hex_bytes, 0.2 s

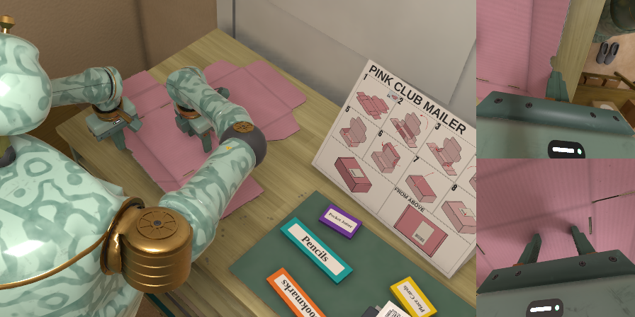R -99 1102 957, 9 99 7, 61 0 -79, 60. L -292 1061 906, 2 100 4, -78 4 -63, 0. Base. Camera 1118, 0 78 63, 100 0 0

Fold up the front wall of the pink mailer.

8008008008008008007597FC8067FD800800800FF3800800800
